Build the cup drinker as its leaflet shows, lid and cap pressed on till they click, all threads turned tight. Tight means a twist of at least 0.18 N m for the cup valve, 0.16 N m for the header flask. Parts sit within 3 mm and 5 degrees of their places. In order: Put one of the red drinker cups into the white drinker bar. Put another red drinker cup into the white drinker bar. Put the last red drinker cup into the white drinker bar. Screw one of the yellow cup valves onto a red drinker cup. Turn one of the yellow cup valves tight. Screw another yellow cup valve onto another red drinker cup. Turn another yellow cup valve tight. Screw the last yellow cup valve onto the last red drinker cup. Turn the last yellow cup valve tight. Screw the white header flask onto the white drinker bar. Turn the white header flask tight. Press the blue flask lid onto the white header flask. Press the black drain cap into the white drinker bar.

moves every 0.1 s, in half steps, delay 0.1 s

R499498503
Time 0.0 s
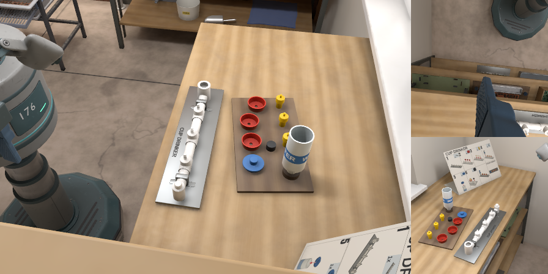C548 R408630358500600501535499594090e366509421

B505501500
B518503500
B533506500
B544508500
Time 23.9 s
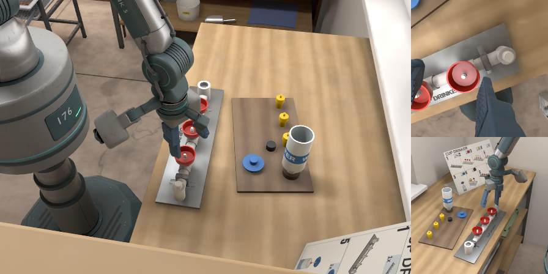C548 R482666393501600500423500436068e430526419

R602452502501498502500
R612464514500494500500
R613474528499492498500
R610478539501490497500
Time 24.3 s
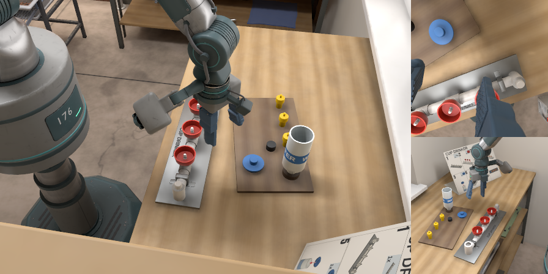C548 R505658395500600500426499433068e438531423

R608484549502484499500
R607490554500480500500
R606502557499474498500
R602516554501470497500
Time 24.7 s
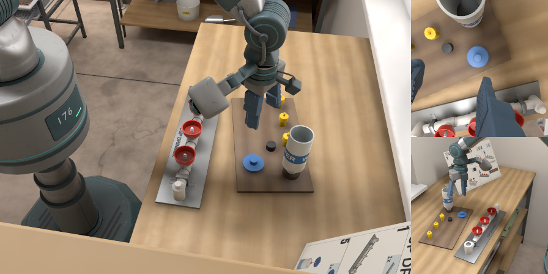C548 R529656406499600500436499423068e450543428

R593540546501468497500
R580560535501470497500
R555576524501476497500
R532582512501484497500
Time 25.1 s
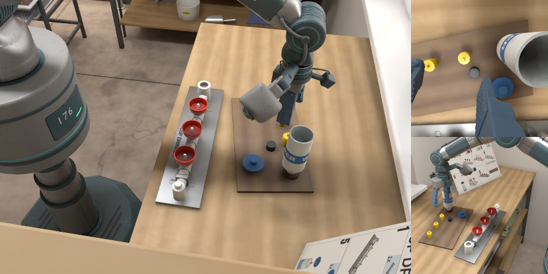C548 R546668414499600500454499411068e462562431

R514568504501492497500
R503546501
R497520499
R496506498
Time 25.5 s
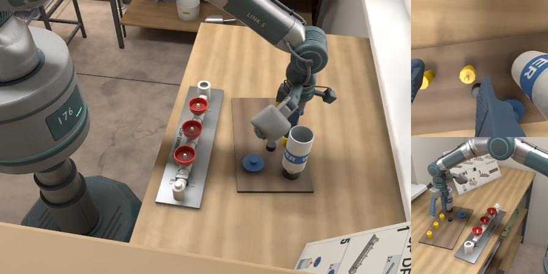C548 R549679415499600500457500410068e466570431

hold
hold
hold
hold
R496496500
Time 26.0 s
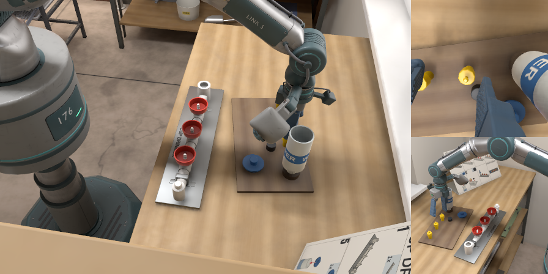C548 R549679414500600500457500410068e466570431

hold
hold
hold
R497496499500500500472
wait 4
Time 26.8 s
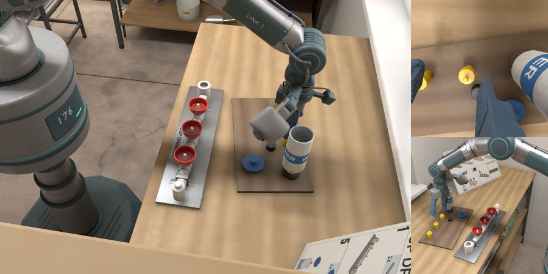C548 R548679414500600500457500410068e465570431

hold
hold
hold
R496504500
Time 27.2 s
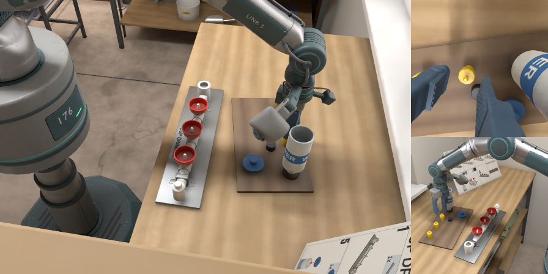C548 R548679414500600500457500410040e465570431

R497516502
R498526504499498498500
R499532505
R499530505
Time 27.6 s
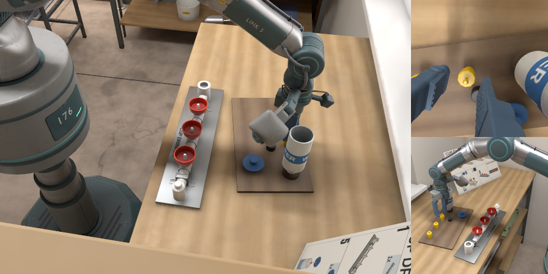C548 R548683415500600500458500409040e466573431

R500526504
R499516503
hold
hold
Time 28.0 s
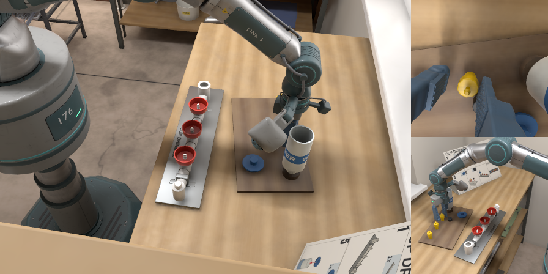C548 R549688416500600500458500409040e467576432

hold
R498498501500500500460
hold
hold
hold
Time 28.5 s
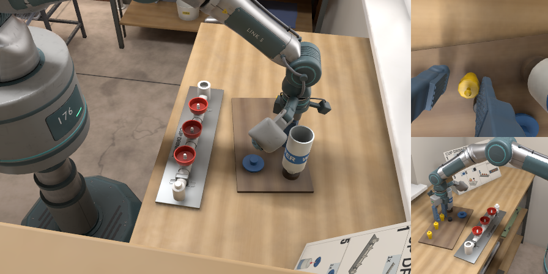C548 R549689416500600500458500409037e467576432

hold
hold
R496486498
R496468498
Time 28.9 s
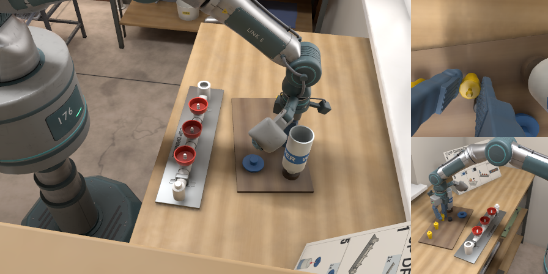C548 R549688416500600500458500409024e467576432

R493446500
R484430504
R462428515
R434434526501498502500
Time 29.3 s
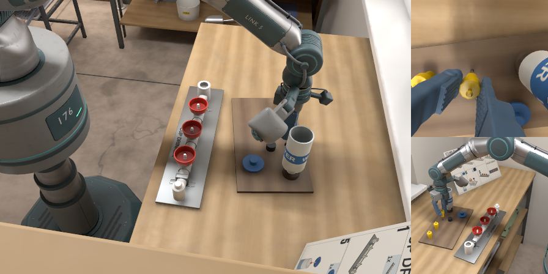C548 R547677417501600499458500409024e463563433

R411448534501496502500
R397462541501496502500
R390476542501494502500
R387484544
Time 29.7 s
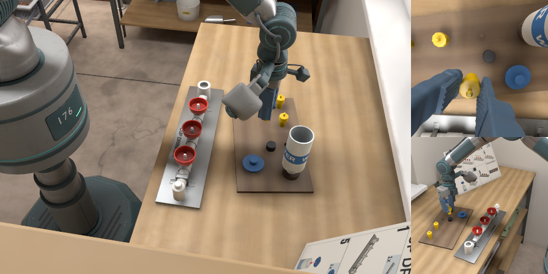C548 R531668423501600500460500409024e455547436

R387490544501496502500
R387494544499494503500
R392498541
R402504538501496502500
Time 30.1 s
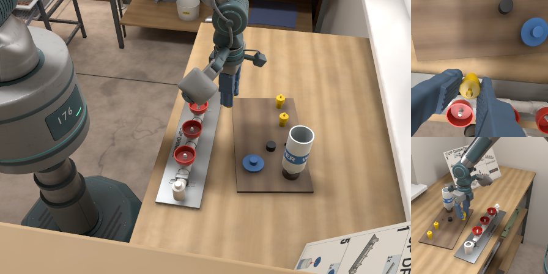C548 R504666434501600499464500407024e440529442

R423510530501496502500
R451516519
R474516510501498502500
hold
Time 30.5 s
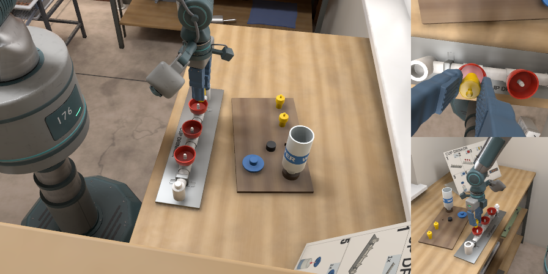C548 R490669440500600499465500406024e437526444

hold
hold
R496508498
R495520499
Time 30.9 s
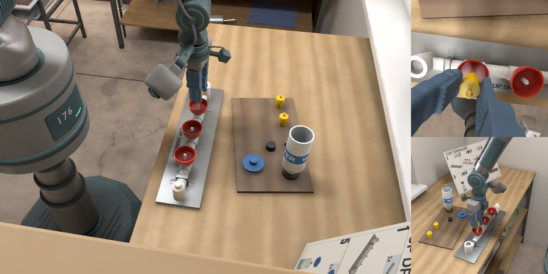C548 R490670440500600500466500406024e438527444

R495522499
R497518499
R497510499
hold
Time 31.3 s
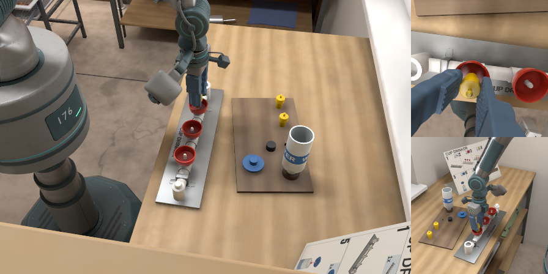C548 R490674440500600500466500406024e440529444

hold
R493498500500536500500
R490498503502574499500
R490498506502598499500
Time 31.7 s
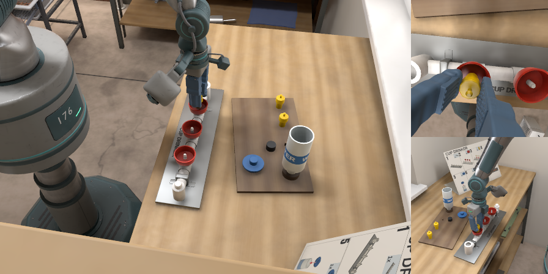C548 R489675440500600499449500414024e440529445

R489498509502610499500
R492498509503616498500
R494498510503614498500
R497498511503614498500
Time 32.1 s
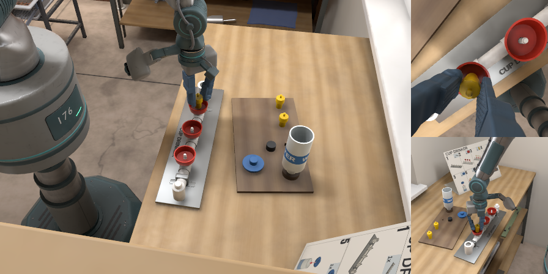C548 R488675442500600498405499468024e440528446

R499498510505616497500
R500498509504616495500
R502498508502616496500
R504498507501616497500
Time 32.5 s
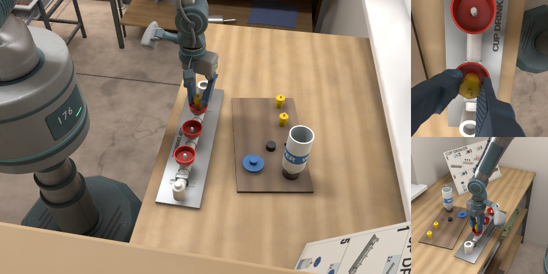C548 R488675445499600499414500551024e440529447

R506498506500616496500
R508498502500616496500
R507498500500616496500
R507498496500614496500
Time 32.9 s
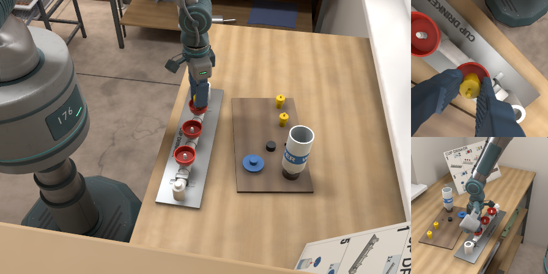C548 R491675446499600500494500600024e441530447

R506498494499614498500
R505498493499616498500
R504498491499616498500
R503498489499616498500
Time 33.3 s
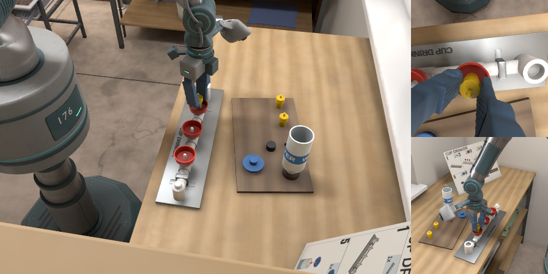C548 R493675445500600500572500569024e442530447

R500498488499616498500
R498498488499616498500
R496498489499614498500
R494498490499600498500
